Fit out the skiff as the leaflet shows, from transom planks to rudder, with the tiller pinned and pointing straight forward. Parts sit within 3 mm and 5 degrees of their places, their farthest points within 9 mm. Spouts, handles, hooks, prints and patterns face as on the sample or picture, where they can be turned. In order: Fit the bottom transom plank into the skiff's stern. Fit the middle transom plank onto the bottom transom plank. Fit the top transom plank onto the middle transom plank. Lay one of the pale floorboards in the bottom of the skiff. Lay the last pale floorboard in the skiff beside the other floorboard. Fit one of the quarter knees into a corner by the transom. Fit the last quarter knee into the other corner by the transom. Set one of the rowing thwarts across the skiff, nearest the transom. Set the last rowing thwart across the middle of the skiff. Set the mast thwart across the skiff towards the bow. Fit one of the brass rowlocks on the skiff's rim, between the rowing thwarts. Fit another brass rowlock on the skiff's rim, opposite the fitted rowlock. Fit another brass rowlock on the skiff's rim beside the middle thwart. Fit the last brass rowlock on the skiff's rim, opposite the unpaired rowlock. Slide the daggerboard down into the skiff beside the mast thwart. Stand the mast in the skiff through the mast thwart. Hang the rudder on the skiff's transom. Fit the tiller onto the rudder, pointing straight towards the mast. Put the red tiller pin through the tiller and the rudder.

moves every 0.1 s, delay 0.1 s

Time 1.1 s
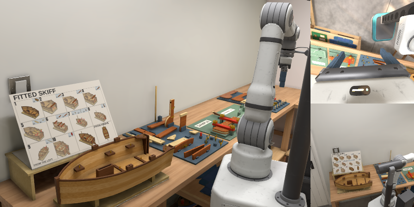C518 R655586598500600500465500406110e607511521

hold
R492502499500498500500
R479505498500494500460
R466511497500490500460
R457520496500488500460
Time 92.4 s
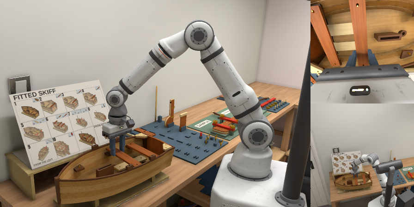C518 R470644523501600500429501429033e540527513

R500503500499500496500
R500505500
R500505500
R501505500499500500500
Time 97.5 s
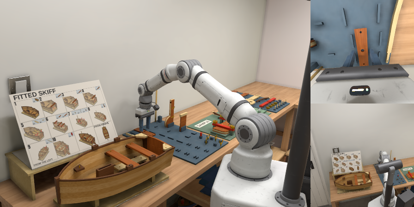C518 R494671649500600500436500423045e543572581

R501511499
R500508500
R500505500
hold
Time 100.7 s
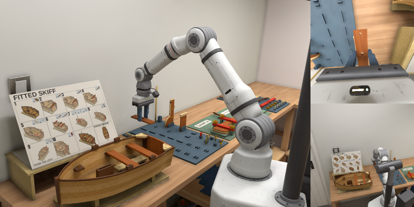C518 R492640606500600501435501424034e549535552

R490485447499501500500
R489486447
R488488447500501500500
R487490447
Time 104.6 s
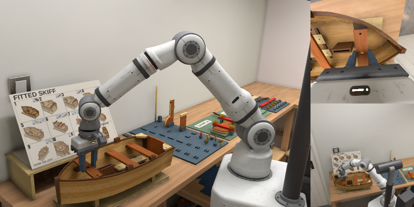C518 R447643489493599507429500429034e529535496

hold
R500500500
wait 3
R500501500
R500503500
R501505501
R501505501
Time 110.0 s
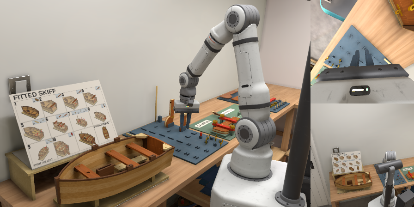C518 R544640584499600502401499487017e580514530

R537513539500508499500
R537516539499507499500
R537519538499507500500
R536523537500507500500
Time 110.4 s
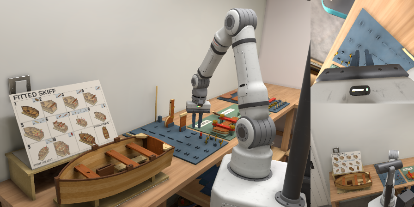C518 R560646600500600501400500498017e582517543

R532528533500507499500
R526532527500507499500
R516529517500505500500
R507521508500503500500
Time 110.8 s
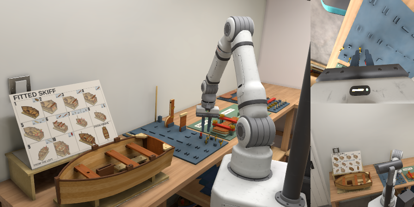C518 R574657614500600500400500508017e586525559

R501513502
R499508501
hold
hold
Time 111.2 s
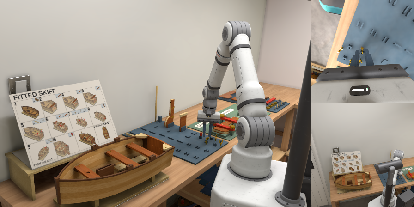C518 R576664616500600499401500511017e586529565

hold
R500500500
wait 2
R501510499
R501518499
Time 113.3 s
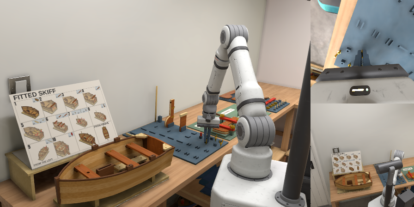C518 R576670616500600500401500511004e585532568

R475473484500506500500
R465473478500507500500
R461474475500507500500
R459476473499507500500
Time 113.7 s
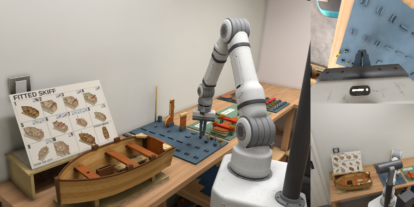C518 R567658610500600500402500518004e582525557

R458478473499507501500
R458479473500508501500
R458480473500508501500
R457480473499507500500
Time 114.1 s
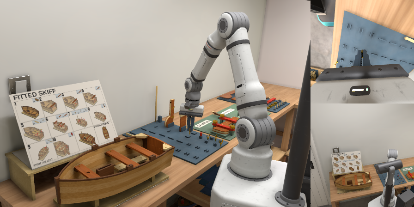C518 R549649599500600500404500529004e576519545

R456481473499507500500
R456481472500508501500
R457482472500508501500
R457482473499507501500
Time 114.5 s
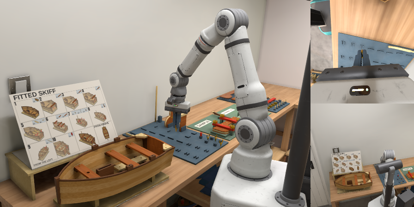C518 R530640586500600500408500539004e572517535

R456483473499507500500
R455484472500507500500
R456485471500507500500
R456486472499508501500
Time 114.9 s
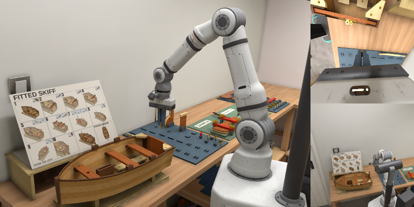C518 R512633574501600500413500549004e568516529

R455486472499508501500
R455487472500507501500
R455489471500507500500
R455491471499507500500
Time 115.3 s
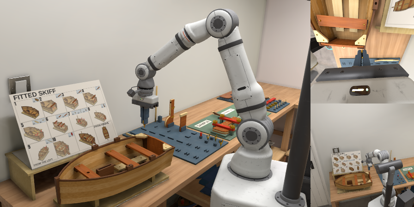C518 R493627562500600500419500559004e561517525

R455494472499507500500
R457501473500507501500
R462507475500507501500
R476512484500505501500
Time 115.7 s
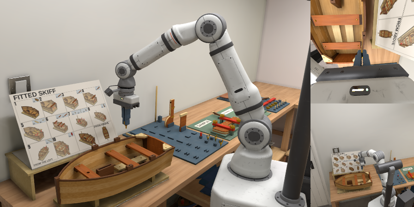C518 R474625550501600500426500567004e550522522

R489514493500503500500
R498511498
R500507500
hold
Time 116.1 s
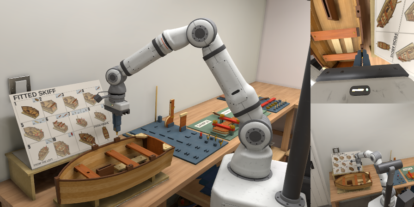C518 R467630545501600500429500571004e544525521

hold
hold
R500500500
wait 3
R500501500
R500503500
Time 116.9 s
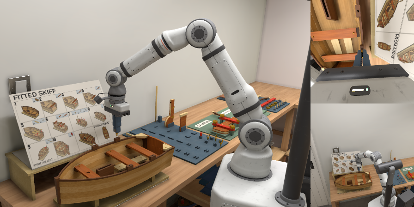C518 R467631545501600500429500571004e543526521

R501505500
R501506500
R500506500
R500505500
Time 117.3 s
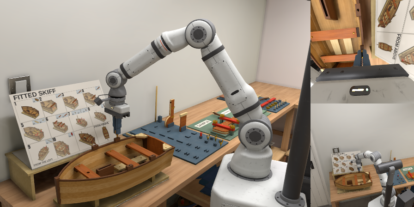C518 R467633545501600500429500571004e543526522

R500505500
R501506500
R501506500
R500504500
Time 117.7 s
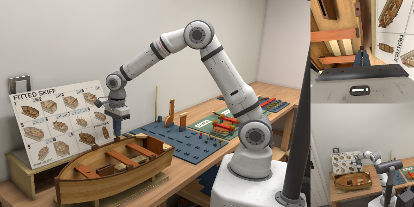C518 R467635545501600500429500571004e542527522

R500502500
hold
hold
R500500500
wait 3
R500500500500500500513
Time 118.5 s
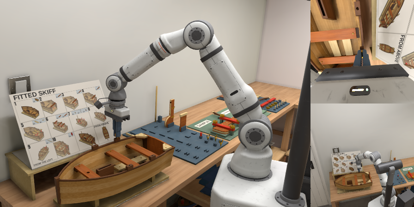C518 R467636545501600500429500571004e541527522

hold
hold
hold
hold
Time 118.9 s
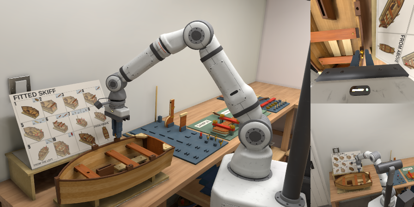C518 R467636545501600500429500571017e541527522

hold
R500491500
R502482501
R514476507500501500500
R528476515500502500500
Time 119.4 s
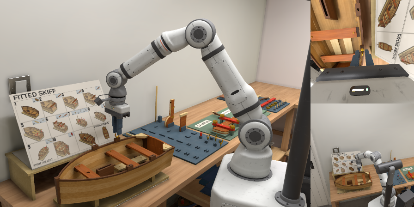C518 R468631545501600500429500571017e543526522

R540484521500503500500
R546495524500503500500
R548502525500503500500
R549505525500502500500
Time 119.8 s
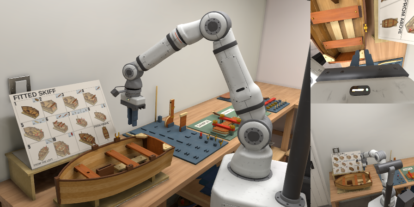C518 R485626555500600500432500574017e556519523

R549507525500502499500
R548508525500503499500
R547510525500503500500
R547510525501503500500
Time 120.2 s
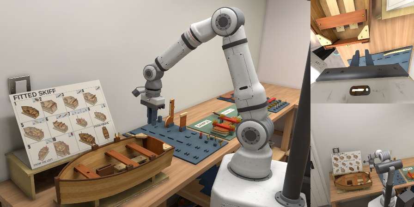C518 R505629566500600500435500576017e566515524

R548511525501503499500
R547512525500503499500
R547513524500503500500
R547513524
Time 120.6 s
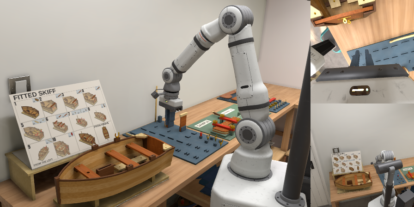C518 R526634577500600499439500579017e574514527

R547513524501502499500
R546514525501503499500
R546515525500503499500
R547515525500503499500
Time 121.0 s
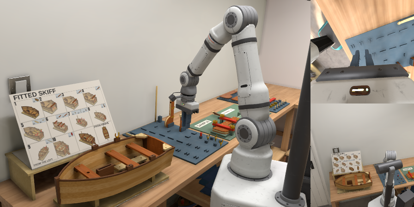C518 R546640587500600500442500581017e579514532

R546516525500503500500
R546516525500503500500
R546517525501502499500
R546518525501502499500
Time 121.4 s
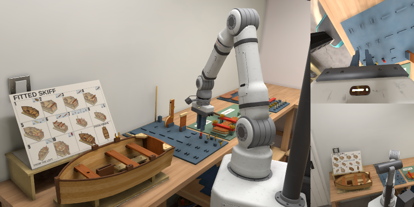C518 R566647598499600499445500584017e584516541

R545519524500503499500
R544520524500503499500
R542521524501502499500
R538521521501502500500
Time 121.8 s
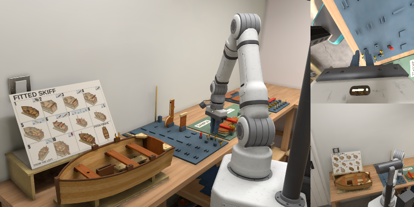C518 R585656608500600499448501586017e590521552

R526519515500502500500
R514515508
R504511503
R501506501
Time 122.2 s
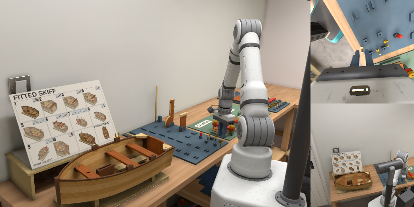C518 R595663613499600499450500587017e596526562

R500503500
hold
hold
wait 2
R500509499500501500500
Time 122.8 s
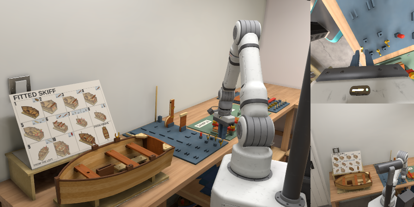C518 R595664613500600499450500587017e596527563

R500518498
R500517499
R500510499
R500504499
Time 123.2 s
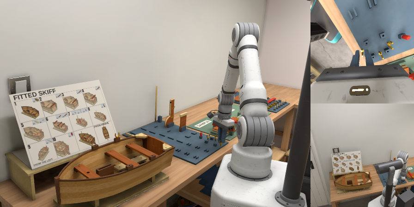C518 R595670613500600499451500587017e596530567

hold
hold
R500500500500500500483
hold
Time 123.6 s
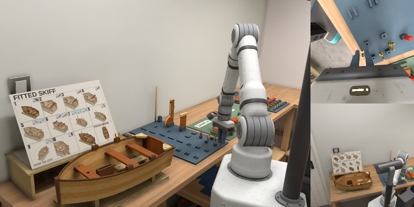C518 R595671613500600499451500587017e596531568

hold
hold
hold
hold
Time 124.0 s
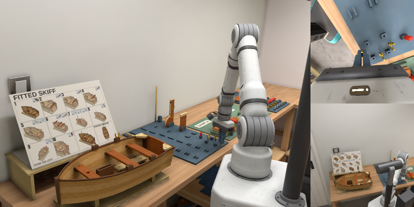C518 R595671613500600499451500587004e596531568

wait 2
R500491500
R498481498
R491473489500499500500
R481470478500498500500
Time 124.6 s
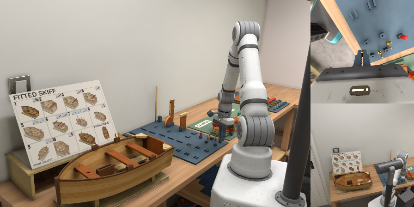C518 R594666612500600500451500587004e596529565

R473471469500497500500
R468474464500497500500
R466477461499497500500
R465478460499497501500
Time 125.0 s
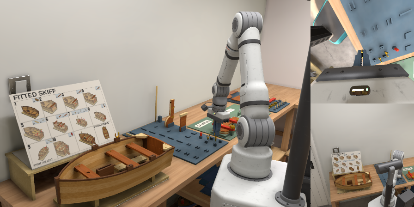C518 R582654598500600500447500585004e591519549

R465480459499497501500
R465481459499497501500
R464482459499497500500
R464483459500497500500
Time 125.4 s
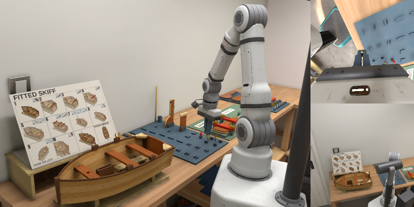C518 R567645581500600500443500582004e588513531

R464484459500497501500
R464484459499497501500
R463485458499497501500
R463485458499497501500
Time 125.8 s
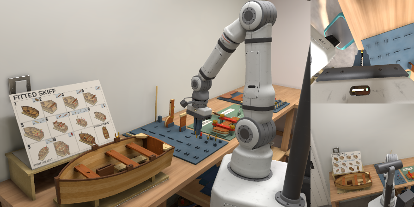C518 R552638563500600500440500580004e589510516

R463486458499497501500
R463486459499497501500
R462487458499497500500
R461488458499497500500
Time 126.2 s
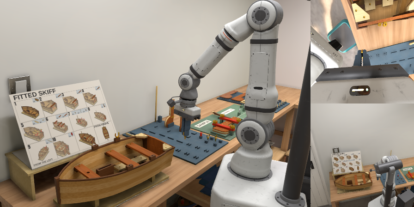C518 R537632545500600500436500577004e592509509

R462489458499497501500
R462490458499497501500
R462491457499497501500
R461493457499497500500
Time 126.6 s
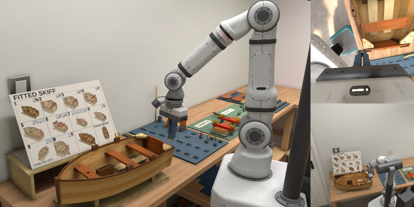C518 R521628527500600501433500574004e590509507

R462497458499497500500
R465501461
R475507472499498500500
R486511485
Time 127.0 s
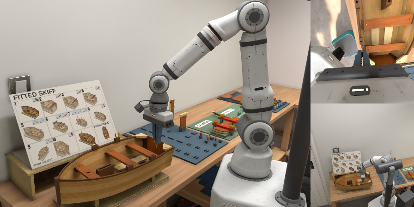C518 R506627510500600500430500571004e580510506

R494511494
R498507498
R499503500
R500501500
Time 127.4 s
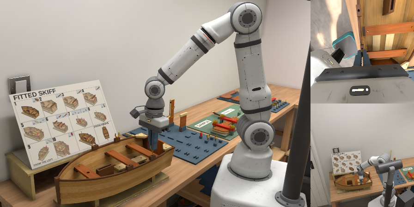C518 R504631507500600500429500571004e574511506

hold
R500500500
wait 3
R500501500
R500504500
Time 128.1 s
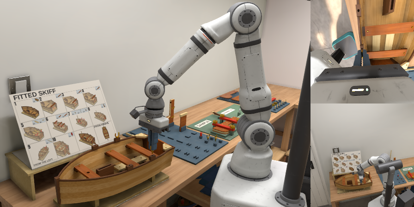C518 R504631507500600500429500571004e574511506

R500505500
R500506500
R500506500
R500505500
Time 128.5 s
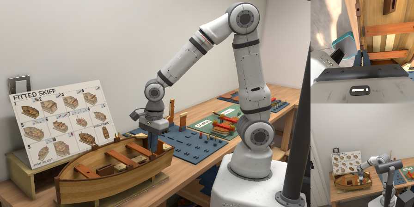C518 R504633507500600500429500571004e573512506

R500505500500500501500
R500505500
R500506500
R500504500
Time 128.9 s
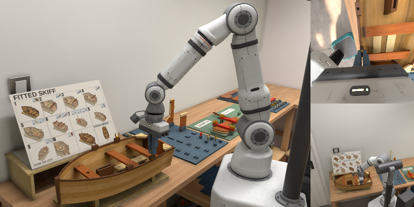C518 R504636507499600500429500571004e571512506

hold
R500500500
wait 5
R500500500500500500513
hold
hold
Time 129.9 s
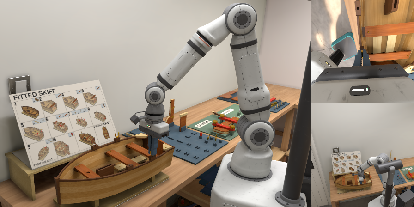C518 R504636507499600500429500571004e570512506

hold
hold
hold
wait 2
R500490500
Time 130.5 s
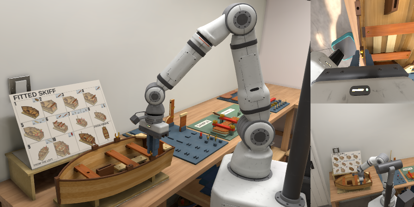C518 R504636507500600500429500571017e570512506

R501480502
R509476513
R517478526
R523487538
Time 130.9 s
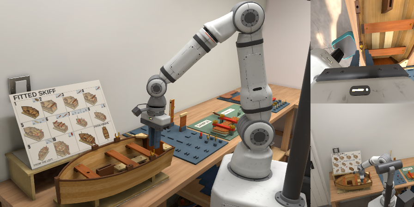C518 R506628511499600500429500571017e577511506

R527496544500501500500
R529502546
R530505546501501499500
R530508546501501499500
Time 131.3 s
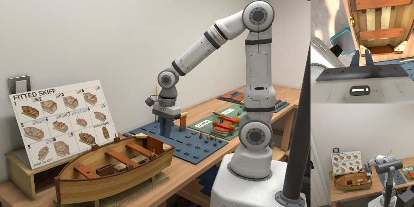C518 R518627529499600499430500571017e586509508

R529509546
R528510546501501500500
R529511545
R529512545501501499500
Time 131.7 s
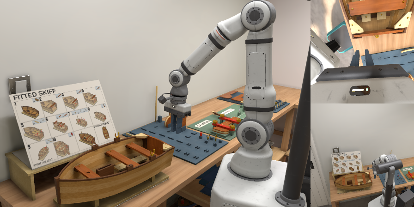C518 R530631549499600499431500572017e588509511

R529513546
R528513546
R529513546
R529514546501501500500
